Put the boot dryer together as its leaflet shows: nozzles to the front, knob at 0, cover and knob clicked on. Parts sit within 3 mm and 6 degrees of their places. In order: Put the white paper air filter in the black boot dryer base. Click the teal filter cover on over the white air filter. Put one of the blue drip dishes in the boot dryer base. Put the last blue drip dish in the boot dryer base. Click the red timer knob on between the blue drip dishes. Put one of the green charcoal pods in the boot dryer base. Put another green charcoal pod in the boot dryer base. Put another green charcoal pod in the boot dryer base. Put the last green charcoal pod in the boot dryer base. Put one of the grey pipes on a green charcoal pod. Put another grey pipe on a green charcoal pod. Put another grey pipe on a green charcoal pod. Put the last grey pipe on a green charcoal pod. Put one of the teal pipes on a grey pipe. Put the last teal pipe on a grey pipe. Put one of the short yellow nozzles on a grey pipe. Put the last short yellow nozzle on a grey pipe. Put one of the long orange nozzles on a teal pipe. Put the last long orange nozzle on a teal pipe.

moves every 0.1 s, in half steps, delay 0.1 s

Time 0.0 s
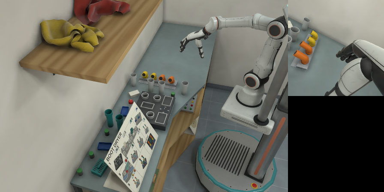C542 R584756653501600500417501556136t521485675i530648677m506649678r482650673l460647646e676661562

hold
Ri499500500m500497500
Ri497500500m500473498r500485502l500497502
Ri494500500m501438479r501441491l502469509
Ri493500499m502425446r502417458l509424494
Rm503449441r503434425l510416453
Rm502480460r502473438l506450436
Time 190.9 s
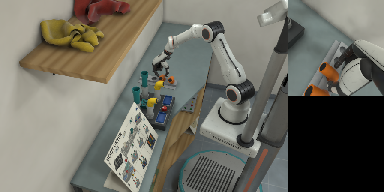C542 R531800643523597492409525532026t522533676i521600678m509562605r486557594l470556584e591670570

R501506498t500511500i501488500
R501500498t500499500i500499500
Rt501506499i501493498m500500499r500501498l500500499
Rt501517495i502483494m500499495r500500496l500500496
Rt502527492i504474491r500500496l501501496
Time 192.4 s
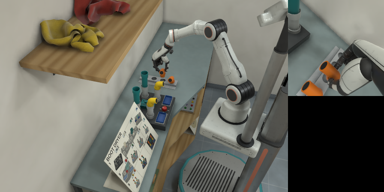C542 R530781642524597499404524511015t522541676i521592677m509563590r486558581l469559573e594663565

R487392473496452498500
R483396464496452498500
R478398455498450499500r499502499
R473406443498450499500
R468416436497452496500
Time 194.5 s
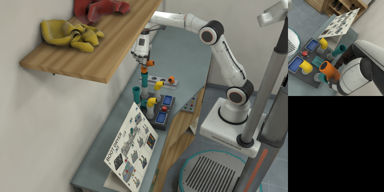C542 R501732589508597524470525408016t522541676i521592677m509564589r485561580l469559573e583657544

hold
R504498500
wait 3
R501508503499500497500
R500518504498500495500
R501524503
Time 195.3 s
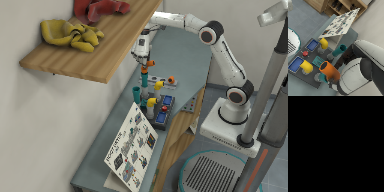C542 R501733589509597523471525408016t522541676i521592677m509564589r485561580l469559573e582657544

R503524499
R504524497
R503526499
R502516501
hold
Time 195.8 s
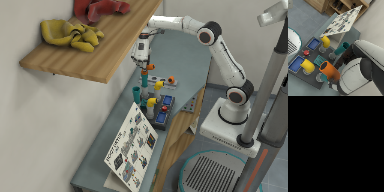C542 R501741589511597523471525408016t522541676i521592677m509564589r485561580l469559573e581659545

hold
Rt500519495i503481495
Rt500506499i501493499
Rt500499500i500501500
Rt500499500
Rt500499500i500502500
Rt500498500i500502500
Ri500502500
hold
R503494499t500498500i500502500m500499505r500498503l500499502
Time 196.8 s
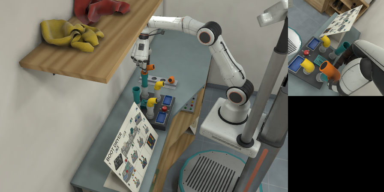C542 R501741590510597523471525408022t521537676i521596678m509564589r485561580l469559573e580659545

R503478499t500496500i500503500m500497510r501496505l501496504
R503460499i500503500m500497511r501497509l500498507
R503444499i500502500m499499508r501500506l500499504
R503436504500502500500m499501506r500500504l501500502
R507444522499514502500m500500503r499500503l501500502
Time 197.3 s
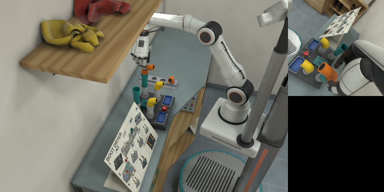C542 R501733589510597523471525408026t521533676i521600678m509561601r487558588l469556579e581658545

R513458545498526504500i500501500m500501503r499500503
R521494569497538505500r500500503l500500502
R525528587496544507500r500500503l500500502
R528546593496548507500i500499500m500500501l500500503
R533550593498548508500
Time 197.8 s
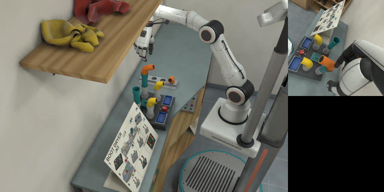C542 R504728603512598518447521418027t521533676i522602678m509562605r486557593l469556582e584659551

R543552587499548511500l501500502
R553552581501548512500
R565550570502546510500
R576550557500546509500
R585550544500548509500
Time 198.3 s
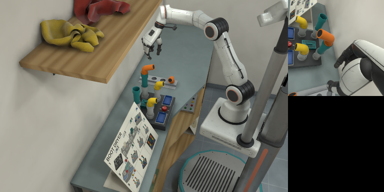C542 R518743627511599509413514452027t521533676i522601678m509562605r486558594l470556585e596657557

R590550535500548509500
R590554526500548509500
R587564523500548509500
R577576517501548507500
R562584511501546507500
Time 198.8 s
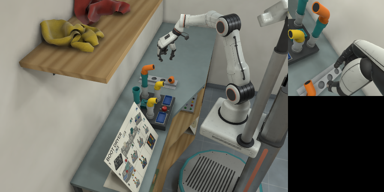C542 R541759635505600502400506496027t521533676i522601678m509562605r486558594l470556585e608651554

R544588507499544506500
R529588504500540504500
R518572500501532503500
R508548497503522504500
R504524497504512502500
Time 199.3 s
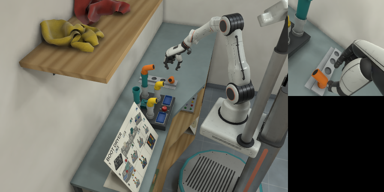C542 R549780637500600499405501531027t521533676i522601678m509562605r486558594l470556585e609652556

hold
hold
hold
hold
hold
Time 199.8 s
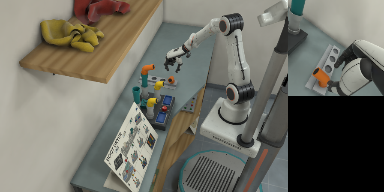C542 R549782637500600500406500534027t521533676i522601678m509562605r486558594l470556585e609652556

R497498496
hold
hold
hold
R502516496
R502534496500498500500
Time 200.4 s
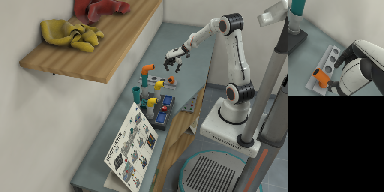C542 R548782637500600500406500534027t521533676i522601678m509562605r486558594l470556585e609653556

R502544496
R501542498
R501544498500500500500
R501542498
R501538498
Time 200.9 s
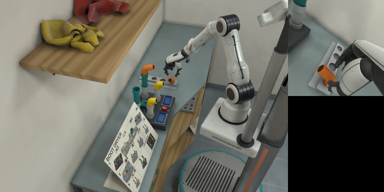C542 R548795636501600499406501533027t521533676i522601678m509562605r486558594l470556585e606658563

R501530498t500502500i499498500
R501518498t500507500i499492500
R501506498t500511500i500489500
R501500498t500501500i500498500
Rt501509498i502490497m500500498r500500497l500500498
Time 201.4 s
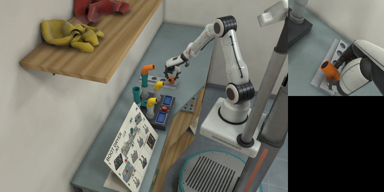C542 R548800636500600500406500533017t521539676i521594678m509562605r486558594l470556585e605660566

Rt502519495i503480494m500499495r500500496l500500496
Rt503527492i504474492r500500496l501500496
Ri503476492m500500495r500500496l501501496
Rt503527492i504475492m500500495r500500496l501501496
R501496498m500500496r500501496
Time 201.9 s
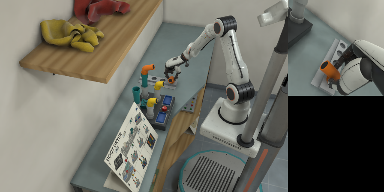C542 R548801636500600500406500533014t522541676i522592677m509561600r486557589l470556580e605660566

R501480498i504475492m500500496r500501496l500501497
R501462498500498500500m500500496r500501496l500501497
R502446496500494500500m500500496r500501496l500501497
R501434494500486500500m500501496r499501497l500501497
R500418487500478500500
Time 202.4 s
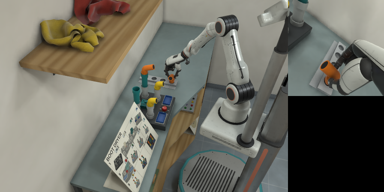C542 R548792636500600500404500530014t522541676i522592677m509561592r486559582l469558574e607656561

R501404476500470500500m500502498r499502498
R501400458498468499500
R501404442496466498500
R500418426496466498500
R499426414496466498500
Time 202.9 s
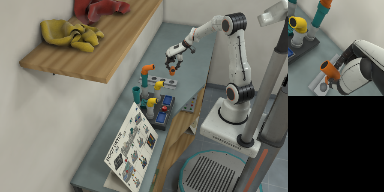C542 R548770628500600501400500506015t522541676i522592677m509564589r485560580l469559573e611649550

R500440403496466500500
R500450399496466500500
R499460396496466498500
R496464394496466498500
R487464394496466500500
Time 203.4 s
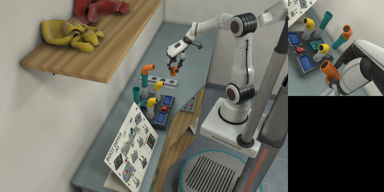C542 R548754600500600502404501472015t522541676i522592677m509564589r485560580l469559573e617641529

R477464396496466500500
R465464401496466498500
R452462406496466498500
R438462414496464500500
R428462422496464500500
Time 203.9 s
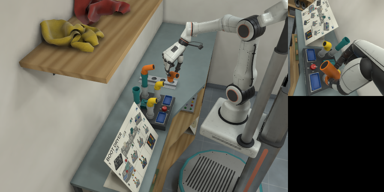C542 R541745577500600502416501446015t522541676i522592677m509564589r485560580l469559573e620639520

R419464434496466500500
R412464443496468500500
R407466454496468500500
R400466458497466501500
R398468461496466503500
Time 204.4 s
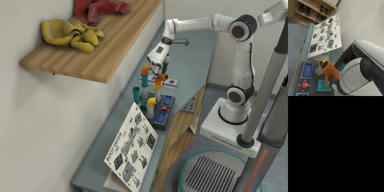C542 R516734559501600501439502421015t522541676i522592677m509564589r485560580l469559573e606642527

R402470463498468504500
R406478465498468504500
R414488467499470502500
R439508478499478502500
R471520487499486502500
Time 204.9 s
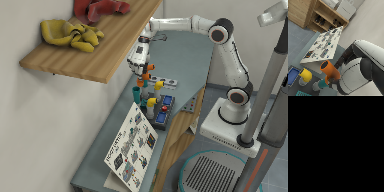C542 R490729550501600500465501406015t522541676i522592677m509564589r485560580l469559573e585652533

R491516495
Rt504527491i503475492r500501499
hold
R504498502499500502500
hold
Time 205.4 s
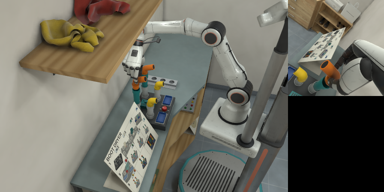C542 R488732549501600500469500405015t523542676i521592678m509564589r486561579l469559572e583653534

hold
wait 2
R504496500
R506496501t502526492
hold
hold
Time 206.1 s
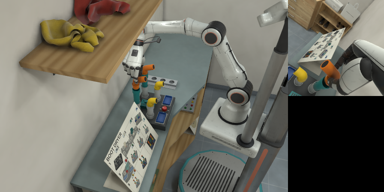C542 R488732549500600500469500405015t523542676i521592678m509564589r486561579l469559572e583653534

hold
R501506503501496498500
R501514507501492498500
R500518504
R502516501
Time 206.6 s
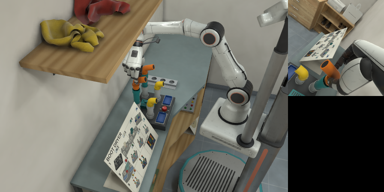C542 R488734550501600500472501404015t523542676i521592678m509564589r486561579l469559572e581654535

R503516499
R503520499500500500500t501526492
R502522501
R504520500
R504510500
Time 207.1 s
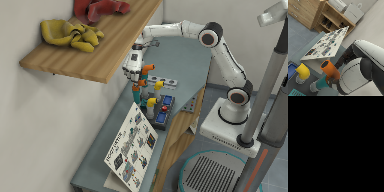C542 R488740550502600500473501404015t522542676i521592678m509564589r486561579l469559572e580655536

hold
R502500501
hold
Rt500519494i503480494
Rt500507499i501493499
Rt500499500i500501500
Rt500499500i500501500
Rt500499500i500502500
Rt500498500i500502500
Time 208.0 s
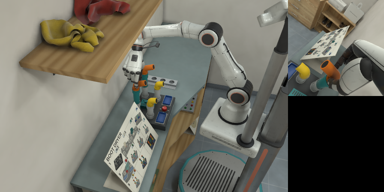C542 R488741550502600500473501404018t522539676i521595678m509564589r486561579l469559572e580655536

Rt500497500i500503500
Ri500502500
Rt500498500m500499506r500499502l500499502
Rm500497510r500497509l501497508
R503494499t499497500i500502500m500498511r500498506l501498505
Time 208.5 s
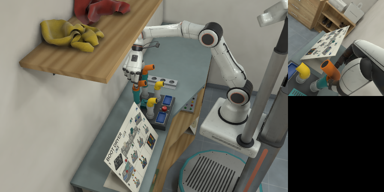C542 R488741550502600500473501404022t522536676i521598678m509562595r486559583l469557576e580655536

R503476499t499497500
R503456499m499502505r500498505l501498504
R504440500m499500503r500497505
R510434498m500500503r500498504
R539448489m500500502r500500503l500500502
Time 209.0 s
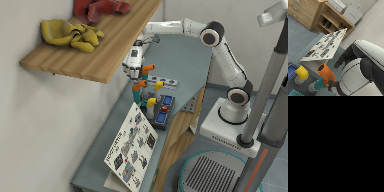C542 R488729550501600500473501404026t521533676i521600678m509561604r486556591l470554582e582653534

R572468478t500496500i500503500r500501502l500501502
R596492471t500491500i500508500r500501502
R606510469t500486500i500513500
R603520470t500484500i500516500
R598520472t500483500i500517500
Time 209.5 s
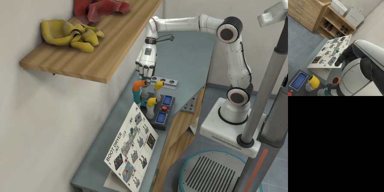C542 R512728542500600501472501404048t521519676i521614678m509562605r486557594l470555584e603643525

R577516477t500483500i500517500
R551510484t500483500i500516500
R526506493t500488500i500511500
hold
hold
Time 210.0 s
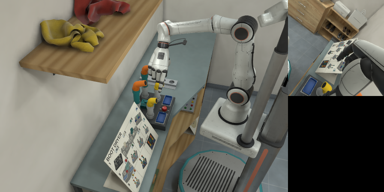C542 R524730539501600500472501404082t521496676i521637678m509562605r486557594l470555584e612640520

hold
hold
hold
hold
hold
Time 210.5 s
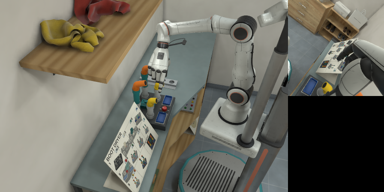C542 R524731539501600500473501404082t521496676i521637678m509562605r486557594l470555584e612640520

hold
hold
hold
hold
hold
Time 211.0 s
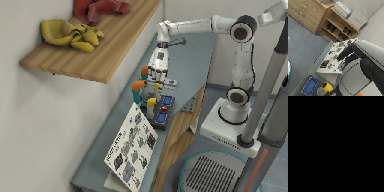C542 R524731539501600500473501404082t521496676i521637678m509562605r486557594l470555584e612640520

done
